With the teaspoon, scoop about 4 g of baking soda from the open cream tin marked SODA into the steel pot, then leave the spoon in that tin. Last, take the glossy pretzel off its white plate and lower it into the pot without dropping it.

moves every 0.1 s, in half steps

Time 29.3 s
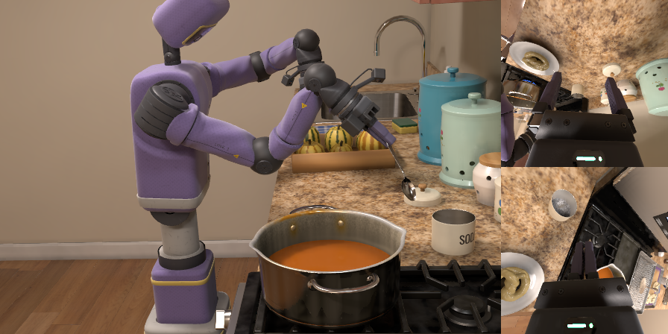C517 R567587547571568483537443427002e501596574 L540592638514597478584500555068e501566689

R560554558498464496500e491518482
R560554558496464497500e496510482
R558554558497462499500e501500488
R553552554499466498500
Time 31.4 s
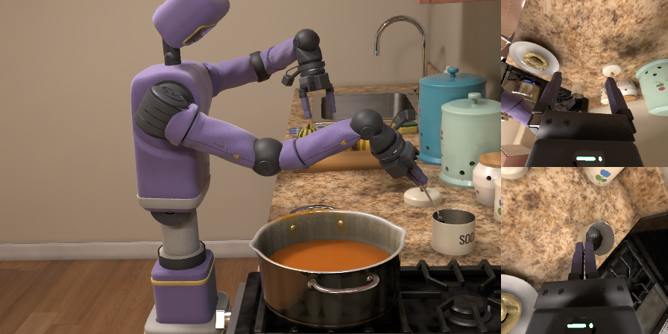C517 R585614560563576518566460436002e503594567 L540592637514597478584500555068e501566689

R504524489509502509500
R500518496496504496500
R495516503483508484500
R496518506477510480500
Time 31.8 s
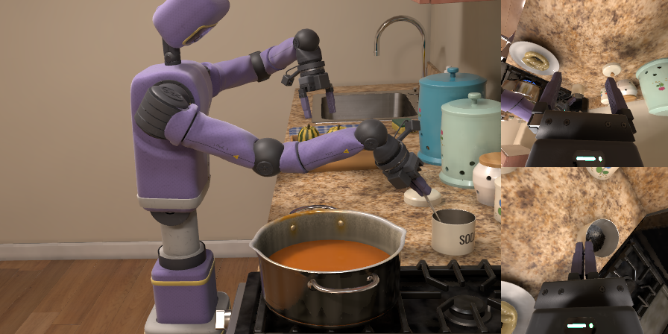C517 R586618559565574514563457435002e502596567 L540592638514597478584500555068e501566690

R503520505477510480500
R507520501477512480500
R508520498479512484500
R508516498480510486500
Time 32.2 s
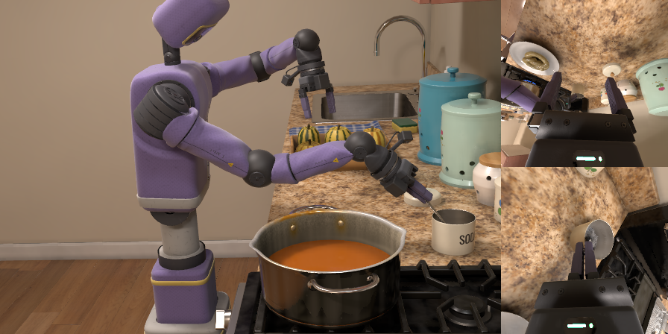C517 R588623560576565495550437440002e497603572 L540592638514597478584500555068e501566689

R505512502481508485500
R498504505481506485500
R489496510479502484500
R486496512476500483500e478524504
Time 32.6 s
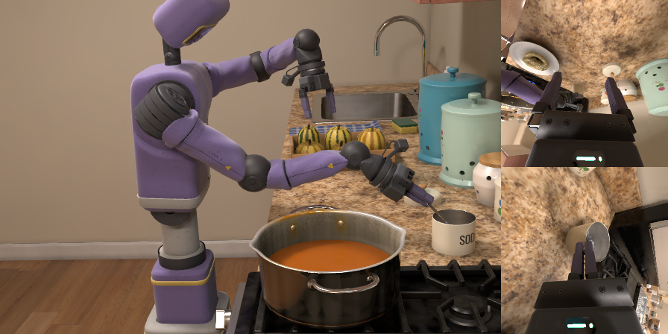C517 R589624561582554482540423449002e494607575 L540592638514597478584500555068e501566689

R486498512473500482500e479524497
R487500511472500480500e479518502
R487498511472500480500
R488492512472500480500
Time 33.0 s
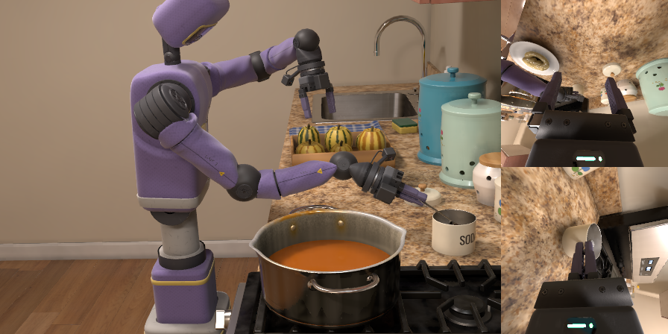C517 R587624564589537473528410467002e488612576 L540592638514597478584500555068e501565689

R488482512475500481500e487510506
R487468515475500481500e491508500
R487456515475500481500e492506502
R486448518476500483500
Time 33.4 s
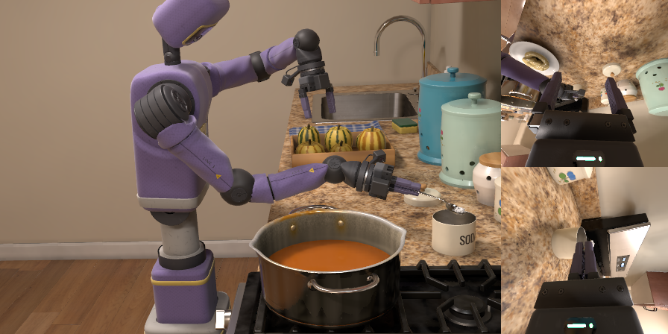C517 R585618568593518467514402486002e485615578 L540592638514597478584500555068e501566689

R487446515479500484500
R491464509486500489500
R496486500
hold
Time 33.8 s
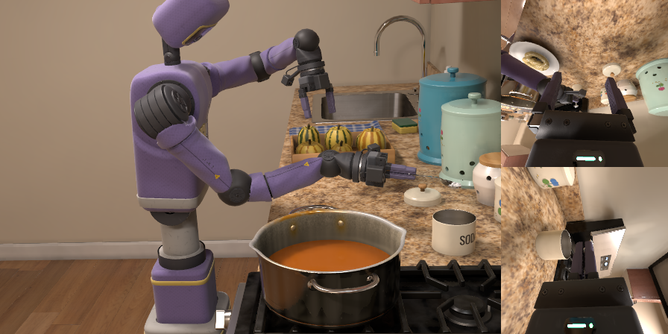C517 R584611571594508466507400497002e484615579 L540592638514597478584500555068e501566689

hold
hold
hold
hold
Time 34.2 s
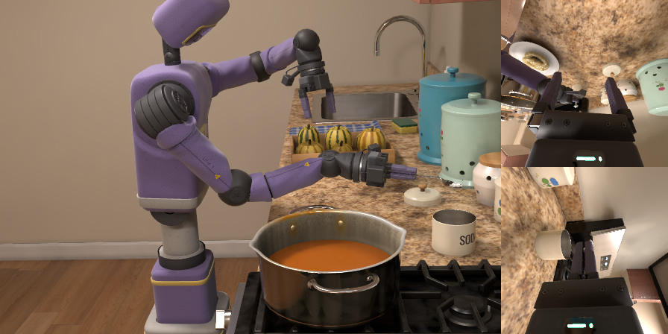C517 R584611571594508466507400497002e484615579 L540592638514597478584500555068e501566689

hold
hold
hold
hold
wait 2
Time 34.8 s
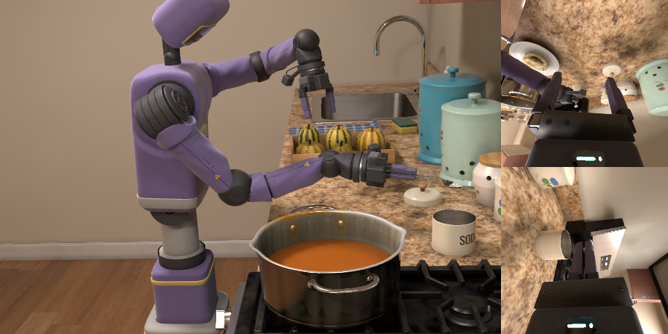C517 R584611571594508466507400496002e484615579 L540592638514597478584500555068e501566689

hold
hold
hold
hold
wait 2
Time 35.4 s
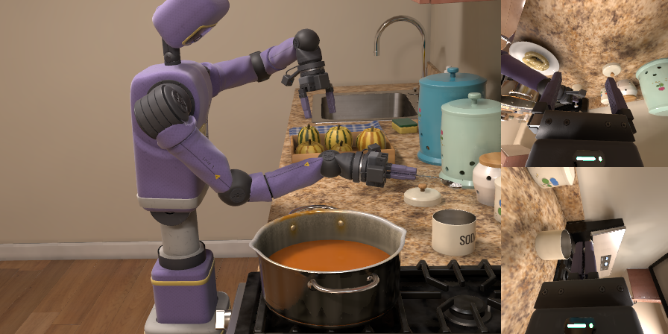C517 R584611571594508466507400496002e484615579 L540592638514597478584500555068e501566689

hold
hold
hold
hold
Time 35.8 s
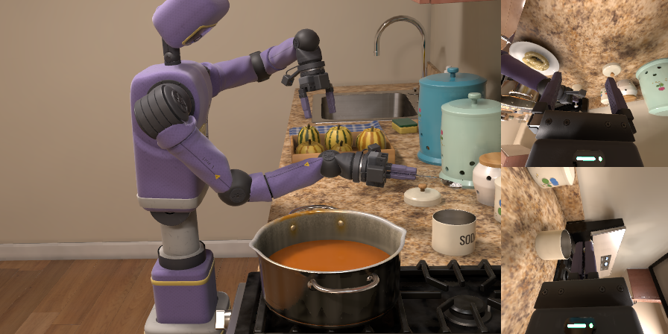C517 R584611571594508466507400496002e484615579 L540592638514597478584500555068e501566689

R488466490499500498500
R480434483496500497500
R475428477496502496500
R474432470496504496500
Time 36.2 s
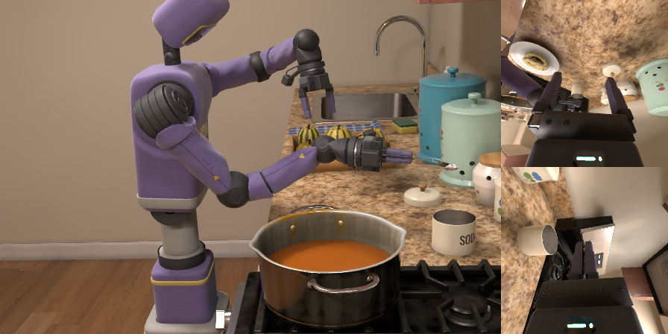C517 R580599567594505465505400499002e483616578 L540592638514597478584500555068e501566689

R466446459496510497500e503502483
R457460445498518496500e495504485
R447478428501526497500e488508493
R438492415502534499500e482512495
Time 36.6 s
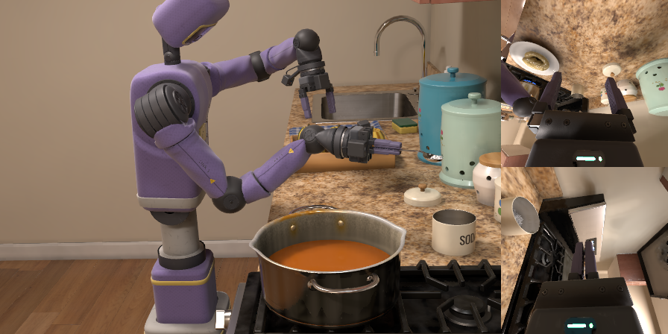C517 R571592554588504452504400499002e481618575 L540592638514597478584501555068e501565689

R433498408502538499500
R433500408503538501500
R433502408503538501500
R431502409502538499500
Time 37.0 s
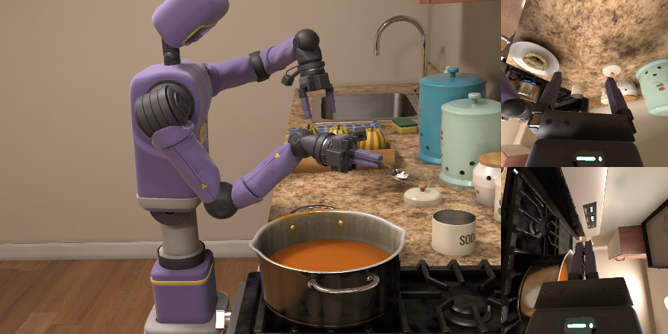C517 R556592535572505430504400496002e476620574 L540592638514597478584500555068e501565689

R431500409500536500500e492506484
R429500410501536502500e497504479
R429500410503538501500e499502480
R430500412504538498500
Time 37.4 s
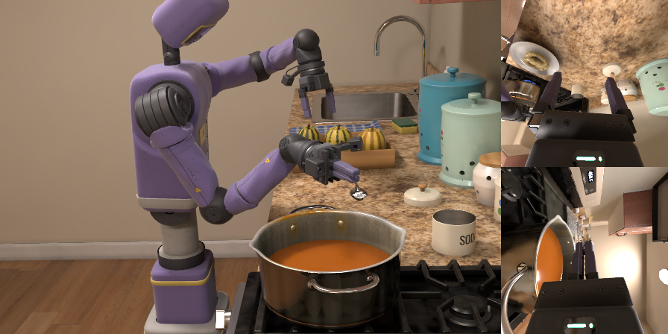C517 R542592516551507414503400494002e474622570 L540592638514597478584500555068e501566689

R434500416505536497500
R442500428512532496500
R459498449523522493500
R476498469536514487500
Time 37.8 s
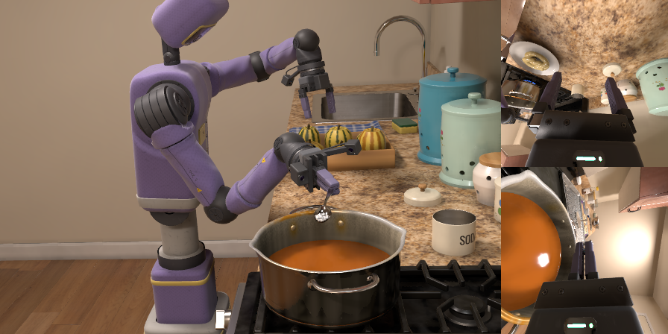C517 R532592503534517408496402480002e477621568 L540592637514597478584500555068e501566689

R488496484543508483500
R493496490545506482500e552466497
R493496490546506480500e550462493
R495494489546506480500e550456493
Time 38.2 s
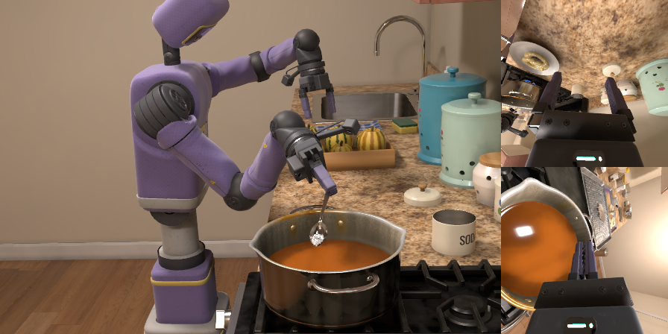C517 R530591500534543417481416449002e487614568 L540592637514597478584500555068e501566689

R496492493547506481500e551452490
R496492496547506481500
R495494494548504479500
R496492493546504480500
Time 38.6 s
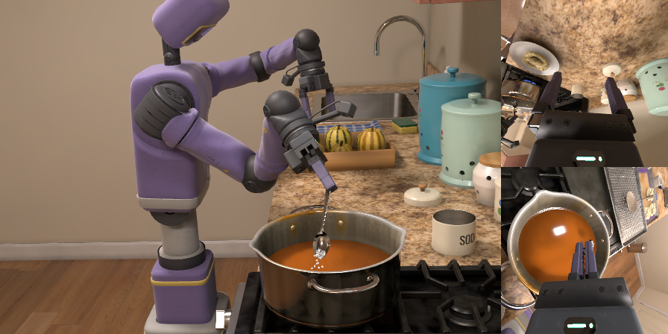C517 R530590499540564435468443424002e498603565 L540592637514597478584500555068e501566689

R497490495547506481500
R496492497542504481500
R496494497527502487500
R500494504507498496500
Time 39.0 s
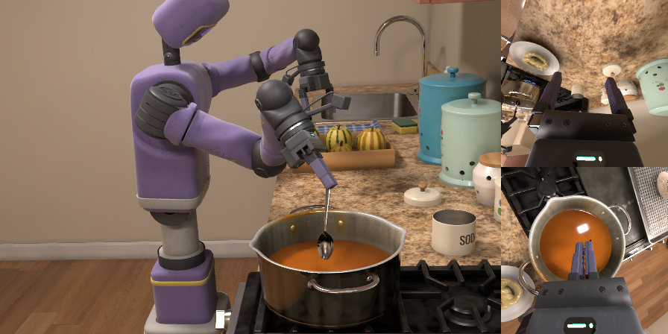C517 R530589498546574452461468414002e503593561 L540592637514597478584500555068e501566689

R518484536493482504500
R535472567485464505500
R544468581483454506500e502498530
R545468583485452505500e502496526
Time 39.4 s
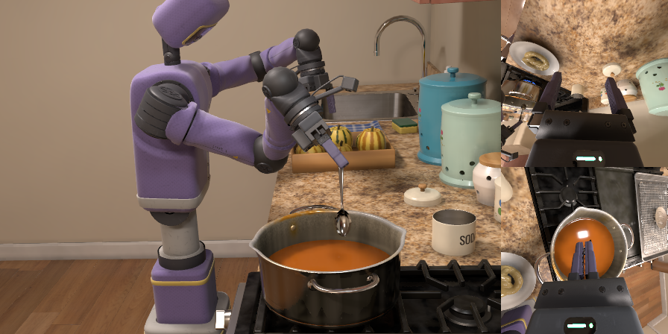C517 R539583513555572458486457411002e504592566 L540592637514597478584500555068e501566689

R546468580485454505500
R547472582484454503500
R551484580484456503500
R554496578486456503500
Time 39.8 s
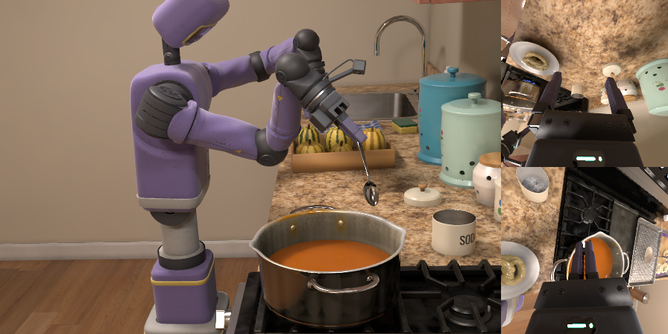C517 R550579530565569469517447417002e504591573 L540592638514597478584500555068e501565689

R561514575487458500500
R566532570489462496500e486530507
R571546567491464495500e480546481
R573558567490466494500e480544472
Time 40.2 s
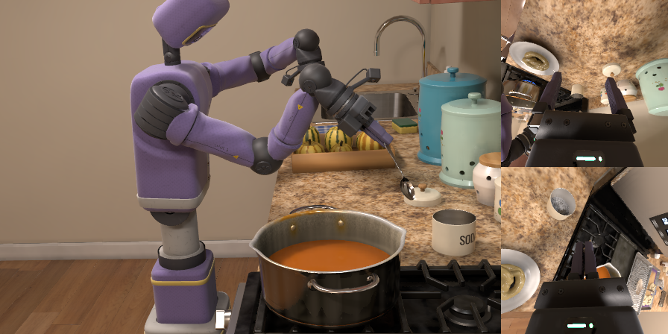C517 R566586545573567483538440430002e501596574 L540592638514597478584500555068e501566689

R573564567492466493500e481534476
R573564567493464495500e491516487
R572562565493466495500
R567558563492468493500
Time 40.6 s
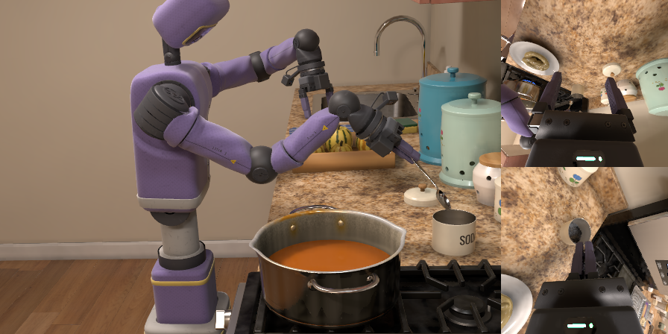C517 R583600560577563497552435445002e499600572 L540592638514597478584500555068e501566689

R539536539496480496500
hold
R496498500501498497500
R495498498
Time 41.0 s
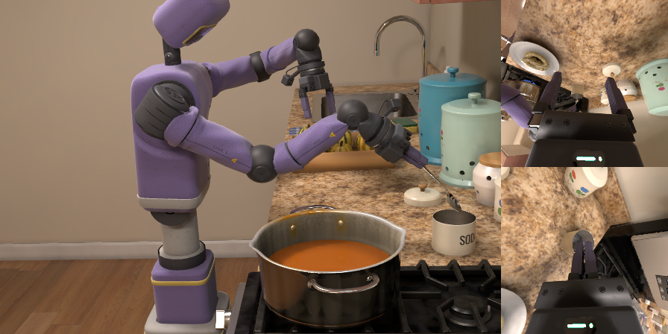C517 R586603563579562502554433449002e499600572 L540592638514597478584500555068e501566689

hold
hold
hold
R497498499
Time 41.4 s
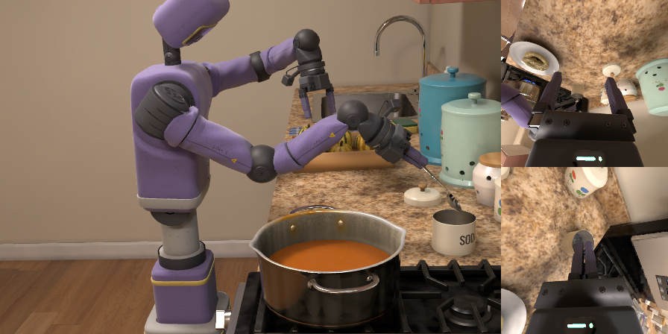C517 R586604563578562502554433449002e499600572 L540592638514597478584500555068e501566689

hold
hold
R501526493
R505552488
R505562487499500498500
